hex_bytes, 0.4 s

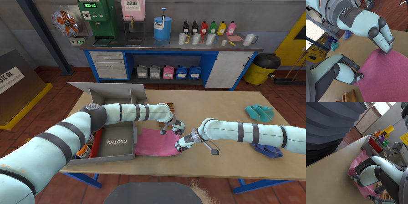R 148 594 235, 0 100 0, -100 0 -2, 0, tips 16 37 102, 18 50 105, 5 48 105. L 138 600 328, 0 100 0, -100 0 -3, 0, tips 15 -35 103, 18 -48 106, 1 -45 105. Base. Head 0 45. Camera 1504, 0 72 69, 100 0 0

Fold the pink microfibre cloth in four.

8008267A47F78037EDFFF8008008008008008008008008007FE81879C7FE8027F3FFF800800800800800800800800800800800800800800
